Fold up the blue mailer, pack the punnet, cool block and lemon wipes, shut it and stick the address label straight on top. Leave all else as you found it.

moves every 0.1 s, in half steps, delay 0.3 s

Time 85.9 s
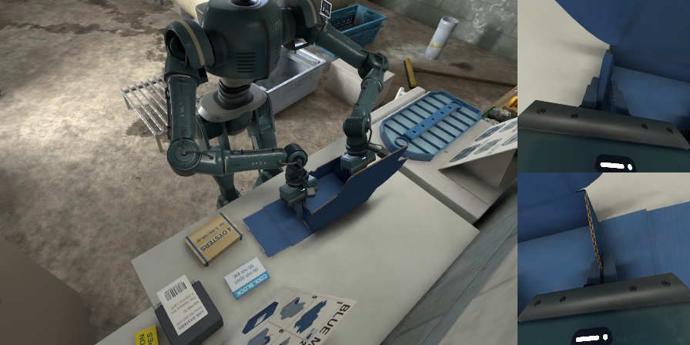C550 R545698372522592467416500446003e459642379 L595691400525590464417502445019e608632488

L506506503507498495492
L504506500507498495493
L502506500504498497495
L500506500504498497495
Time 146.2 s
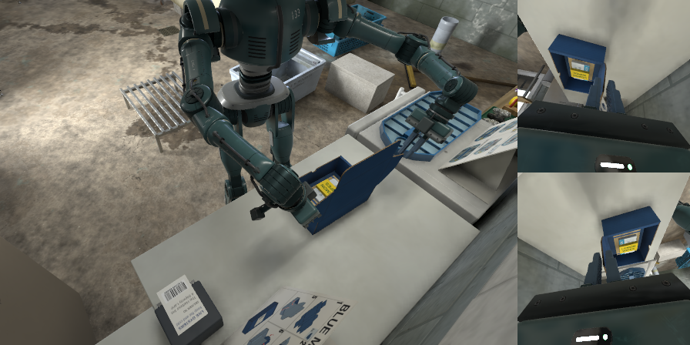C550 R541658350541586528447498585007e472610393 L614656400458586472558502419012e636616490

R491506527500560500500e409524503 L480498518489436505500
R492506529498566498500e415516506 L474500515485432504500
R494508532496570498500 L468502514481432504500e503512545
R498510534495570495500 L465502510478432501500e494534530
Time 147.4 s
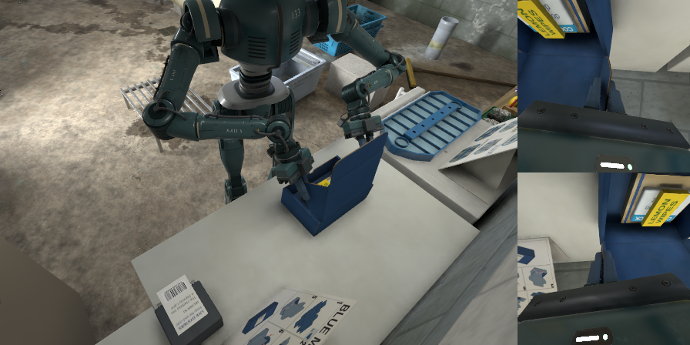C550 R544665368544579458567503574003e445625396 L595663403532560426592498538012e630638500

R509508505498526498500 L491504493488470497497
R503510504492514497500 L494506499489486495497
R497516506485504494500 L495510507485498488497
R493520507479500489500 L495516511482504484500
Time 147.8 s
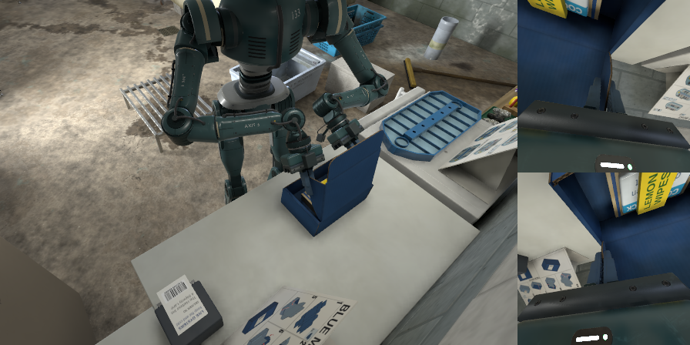C550 R547666372532576444589497546003e455631397 L591663401561547436572503570012e615651486

R491524509475500487505 L496520514478506481497
R491526509473502489500 L496522514476506479500
R491526507473502489500 L494524513476506479500
R493524505477502489500 L497522512478504483505e500506514
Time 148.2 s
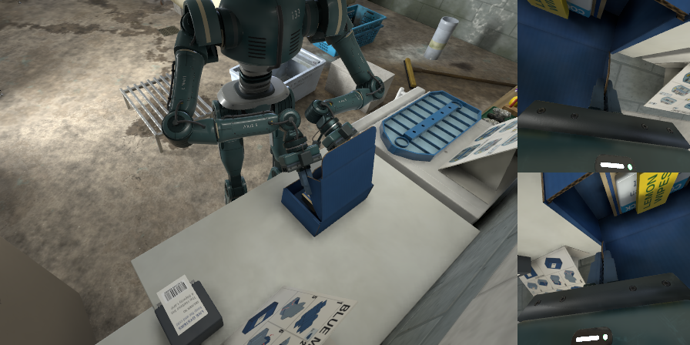C550 R547669374537566435590493544003e453635400 L590665403565532431571506570003e613654487

R496522503479502491500 L497522510482504486500
R498516502486502496500 L501516508492508487500
R498510500494502501500 L505512507499514488500
R498506498498502504500 L509508507505516491500
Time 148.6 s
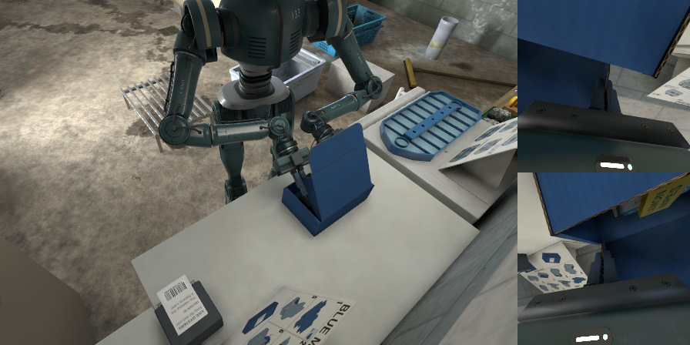C550 R545673376544547423589490545003e448642404 L588669405565509425575506566002e613656491

R500504498 L509506505507516493500
L508506503504510497500
hold
hold
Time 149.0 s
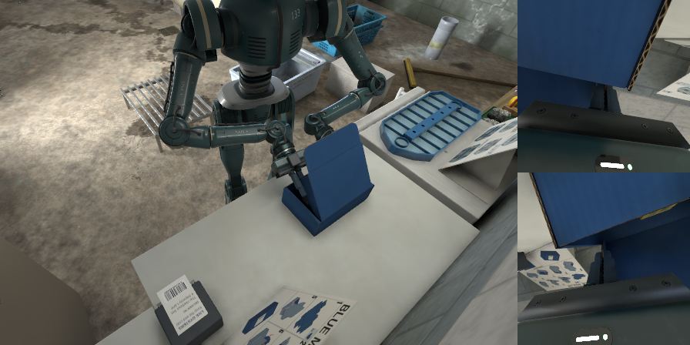C550 R545674376546541421588490546003e447645406 L589670407557503418582500557002e616654495

R499502496501504506515 L500506502502502500492
R496498500e505492495
R488486517503500504500e495488493
R476476535506498503500e480488496
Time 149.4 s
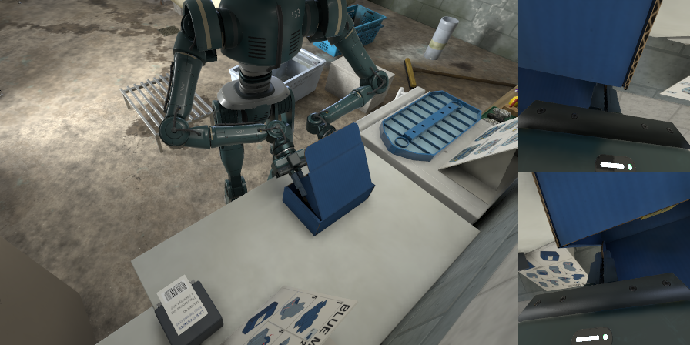C550 R545674377546541421588490546004e447645406 L590670407556503417583499556002e618653496

R468474544507496505500
R467472538505494509500
R468476518504482519500
R466482498503470529500
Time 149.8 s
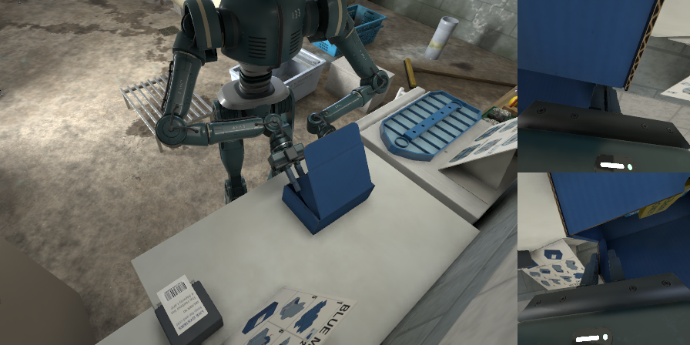C550 R541671381545545423588491546018e445643405 L590670407555502417583499555002e619652497

R465486486502464534500
R466488482502464536500
R466488480501462538500
R470484480501460538532e465424488
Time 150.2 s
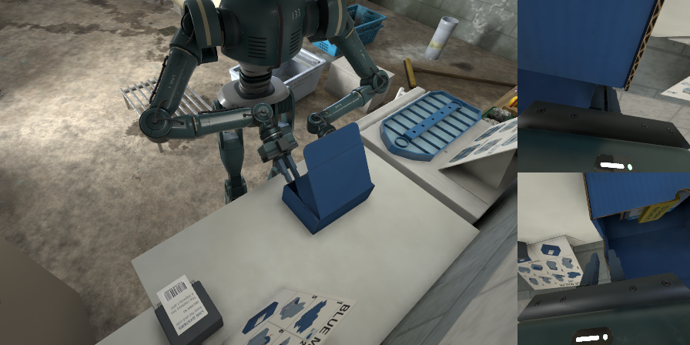C550 R534667384549554431580504560018e436636404 L590670407555502417583499555002e619652497

R472476480501458540500
R478464481501454544500
R494444487498450548500
R507424491496446552500
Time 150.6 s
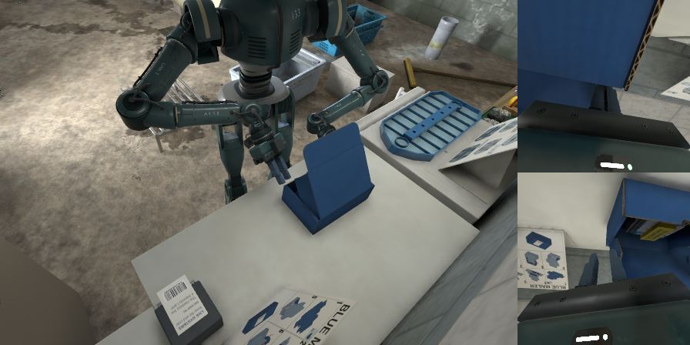C550 R528663380549568446555523580026e427621401 L590670407555502417583499555002e619652497

R517412494496444552500
R523408495496444552535
R536414498498448546500
R554424505501452540500
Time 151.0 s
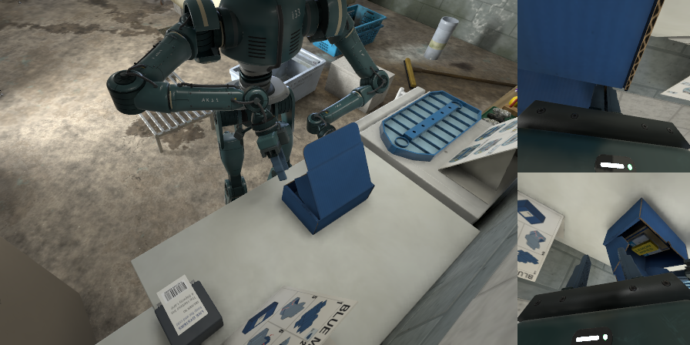C550 R527650377539583461511538592050e429605397 L590670407555502417583498555002e618652497

R571440513504460533500e608446491
R582456522505472523500e611456499
R586476535504482515500
R587492547503488510500
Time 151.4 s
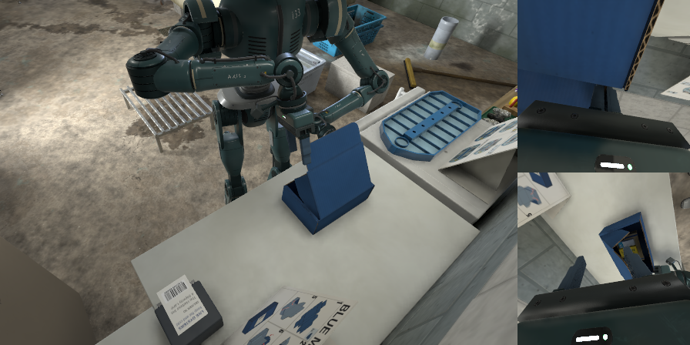C550 R536632378523593472464534587073e446590392 L590670407555502417583498555002e618652497

R586502555501492506500
R585504559501494504500
R585504559501494504500e589490529
R580504554502494502500
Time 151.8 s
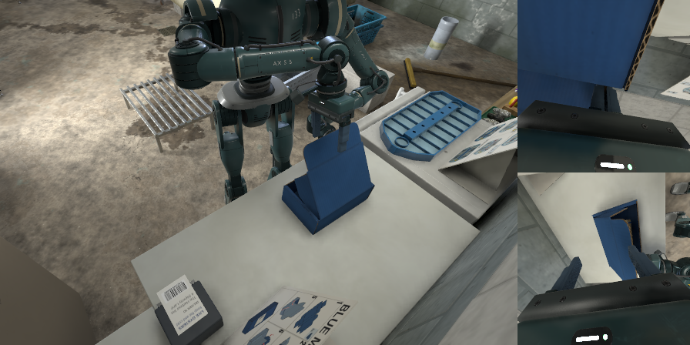C550 R555628386515596478450527582085e469583393 L590670407555502417583498555002e619652497

R548504532
R517504510500498500500
R500500498
hold
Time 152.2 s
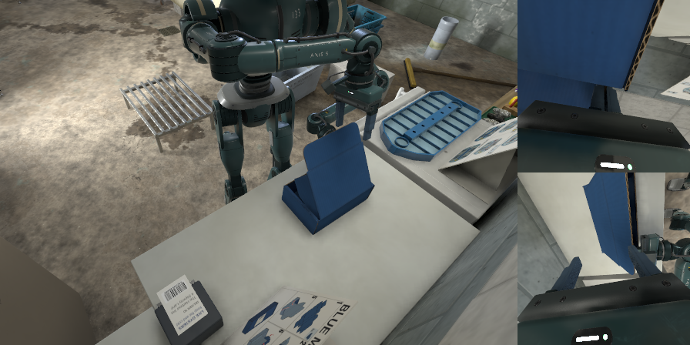C550 R572629398514597480446524580085e489582399 L590670407555502417583498555002e618652496

hold
hold
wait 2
R500500498
hold
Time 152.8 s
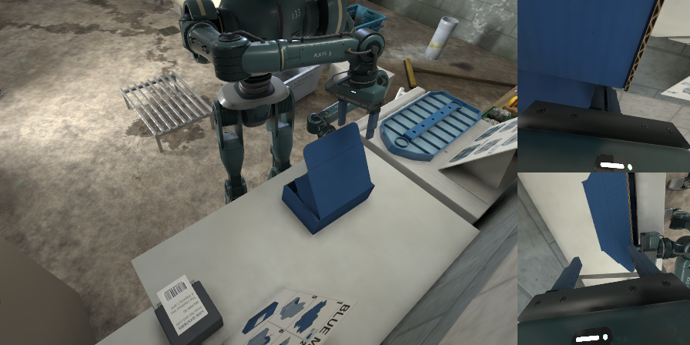C550 R572629398514597480445524580085e491582400 L590670407555502417583498555002e619652497

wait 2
R500518504
R499534508
R501542510
R501540510
R505546509
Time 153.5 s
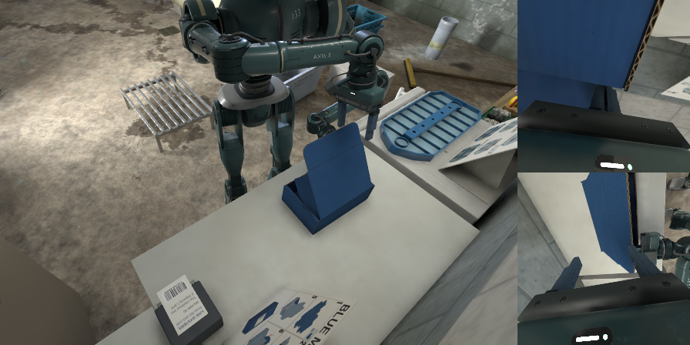C550 R572631399514597480445524580085e491583400 L590670407555502417583498555002e618652497

R508552503
R510556499498502498500
R506556497498502498500
R506552497498504498500
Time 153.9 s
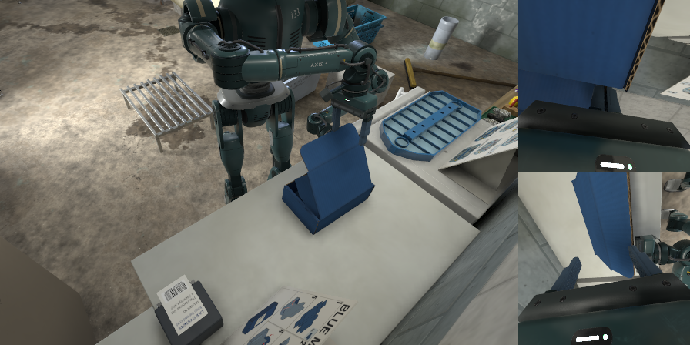C550 R571638402513598482444522580087e491587399 L590670407556502417583498556002e619652497

R500546502500502500492e498518498
R497542508e498516498
R495540509502502500500e498518498 L496504501
R498536504504502500492e504514500
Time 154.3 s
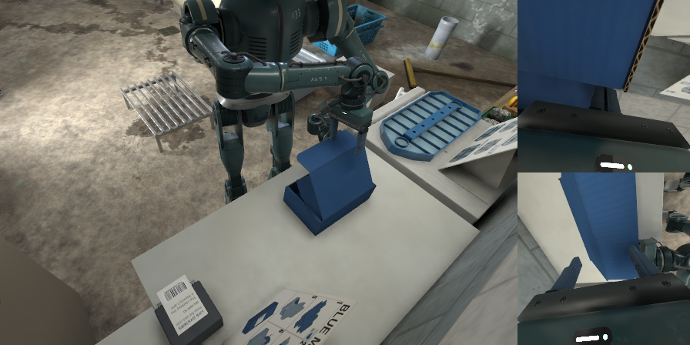C550 R571648403511598484444520580085e491592399 L590671407556502417583498556002e618653496

R502532496504500502500e506516501 Le504496499
R507526489504500502492
R510526487505500505500
R510524483504500502492
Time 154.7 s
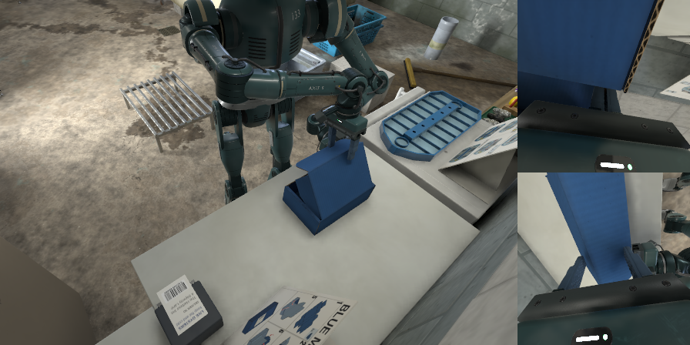C550 R571656404510598486444518581069e491595398 L590671407556501417583498556002e618653497

R510522483
R508522485502500502492
R508520485
R505518491500500500493
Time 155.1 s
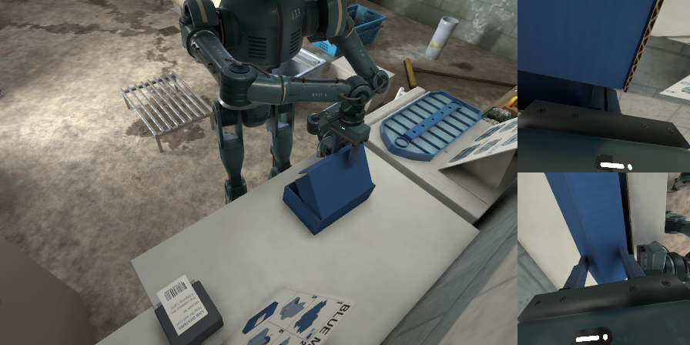C550 R573659401509599488444515581055e493598399 L590671407556502417583498556002e619652496

hold
hold
hold
L498502500504502502511
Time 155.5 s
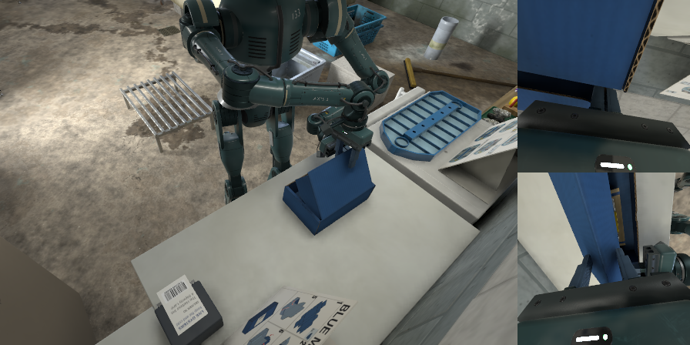C550 R574661399509599488444515581043e495599400 L590671407556502417583498556002e619652496

hold
R498510500502502502500
L502502498
L495498507502500500500
L485492526
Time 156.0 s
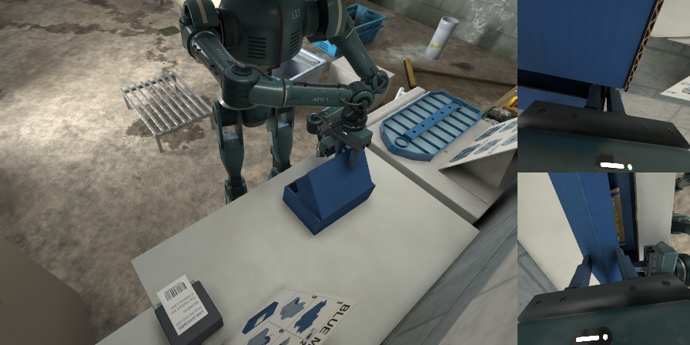C550 R574661399509599488444515581044e495600400 L589671407555503417583498555013e619652496

L473490543
L465492554
L470494561e497508522
L488492565e509496529
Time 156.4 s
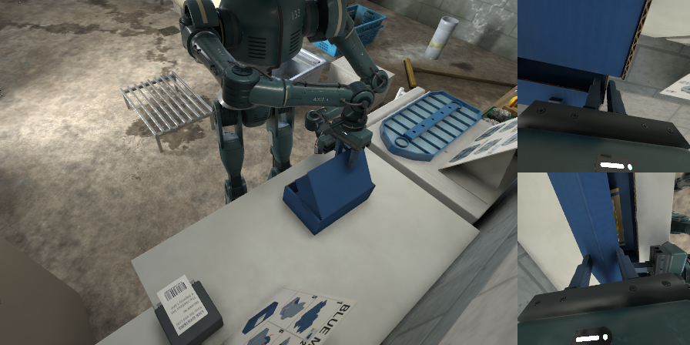C550 R574661399508599488444515581044e495600400 L587670411555504417583498555013e619653497

R498510500498500498500 L519490563e525480543
R495518505491500493500 L543490558e540464553
R491526509483500490500 L560488554e547450558
R489530511478500485500 L564486550e547442560
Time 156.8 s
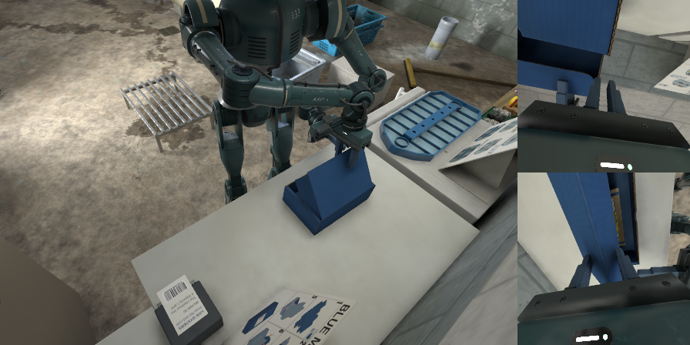C550 R574661399509599488444515581043e495600400 L583668424555504417584498555013e619654503

R489534511474500483500 L550490536
R489538511474500483500 L524496517
R491538509474500483500 L506500503
R491538507474500483500
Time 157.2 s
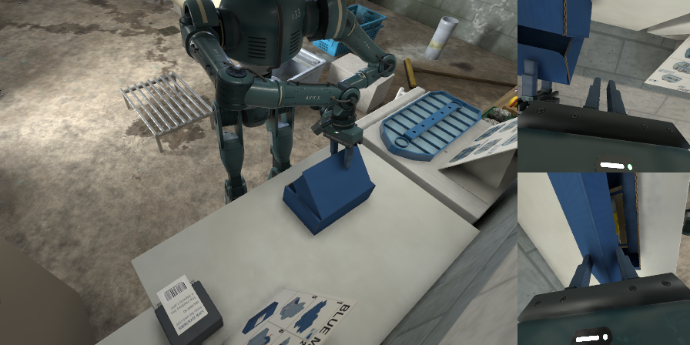C550 R572665402518595474446532578043e491600398 L595665436555504417583498555013e628644515

R493534505476500485500
R496530503479500487500e504516502
R498522502487500490500e504512502
Re506502503
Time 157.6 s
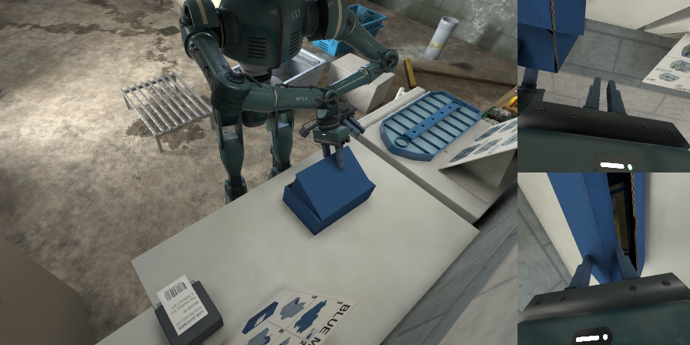C550 R571672404531585456452553570043e489602397 L597665437555504417583498555013e630641518

hold
hold
hold
R498502504513500510507
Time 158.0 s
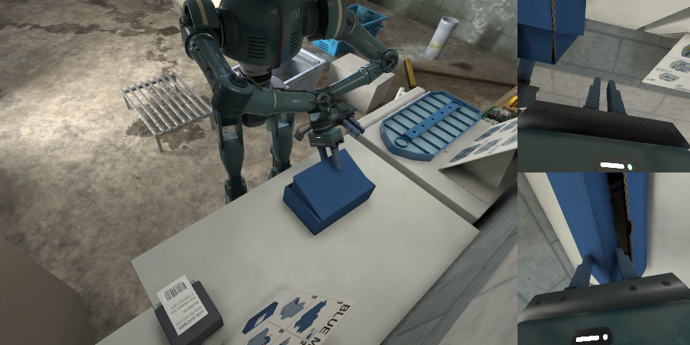C550 R570675405536579450456562565044e490605398 L597665437555504417583498555013e630641518

R495502509526500519519
R495498511537502527500
R492494513544502532518
R492494515543500527500
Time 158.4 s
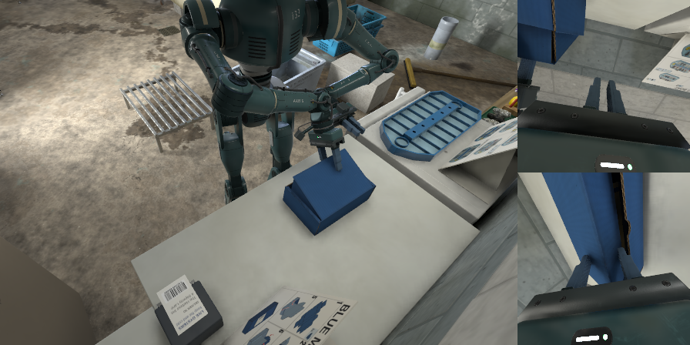C550 R570675406532583455453555568054e490604398 L597665437555504417583498555013e630641518

R492494515532500520507
R492500513517500512500
R495508511
R495518507
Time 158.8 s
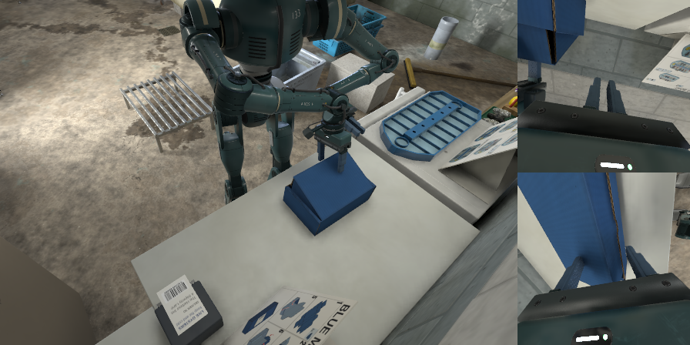C550 R568674408513597481445523580079e490603398 L597665437555504417583498555013e630641518

R495526507
R495530505
R497530506
R498528504
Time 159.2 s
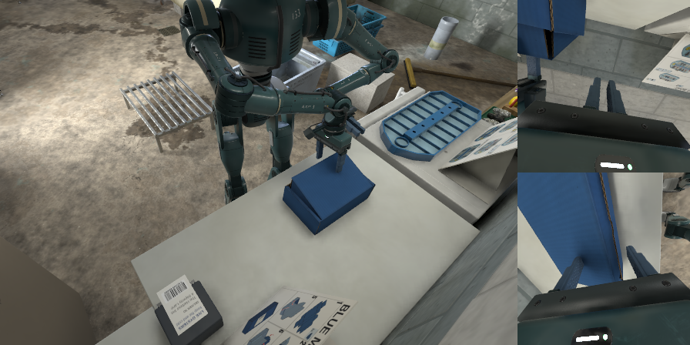C550 R567676410510598485444518581079e491605398 L597665437555504417583498555013e630641518

R500522502
R500516502
R500510500
hold
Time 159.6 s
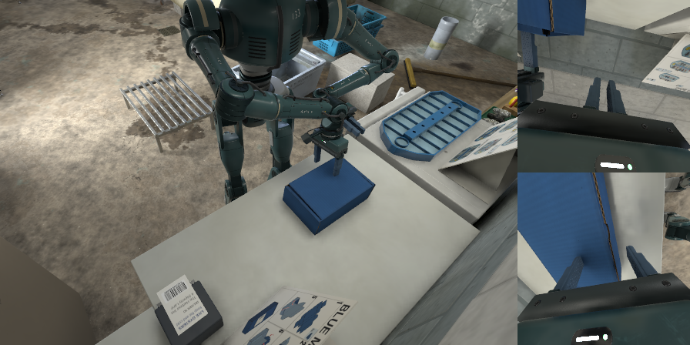C550 R566682411510598485444518581079e491608399 L597665437555504417583498555013e630641518

hold
R496464498498498498500e491472493 L500502482513504506487
R487432490491498493460 L500504464525508511500
R467434470472500480460 L499504456531510514500
